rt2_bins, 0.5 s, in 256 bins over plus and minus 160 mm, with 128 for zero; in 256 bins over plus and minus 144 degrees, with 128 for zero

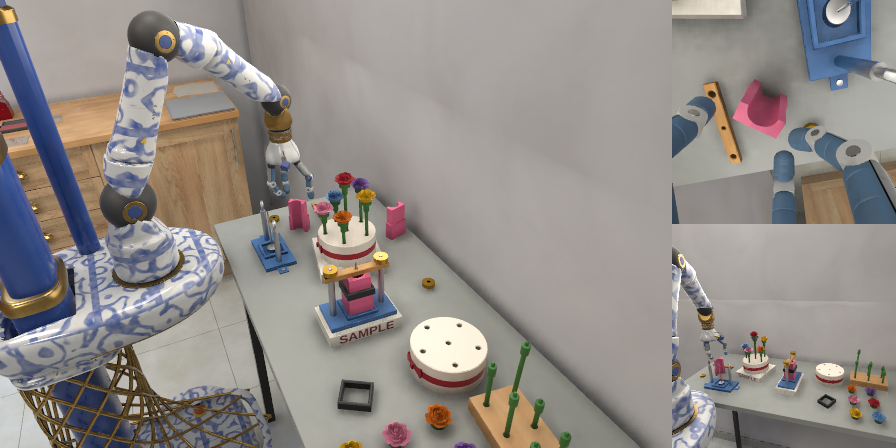R 444 102 117, 0 0 -100, -70 72 0, 48, tips 0 -69 146, 12 6 147, -12 7 147. Base. Camera 77 -1016 735, 35 77 -53, 90 -44 -5

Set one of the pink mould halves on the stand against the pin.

0 127 127 110 128 128 129 170 128 128 128 128 128 128 128 128 128 128 128 128
